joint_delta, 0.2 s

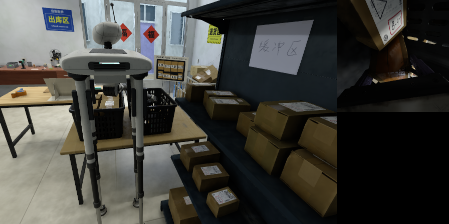R joints 23 83 127 56 114 95 106, 777 -309 130, 51 64 -58, -1 68 73, 92. Torso joints 670. Base. Camera -1131 6 901, 87 -30 -39, -31 -95 5

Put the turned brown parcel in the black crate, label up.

R497501498502498498502518 B500500500
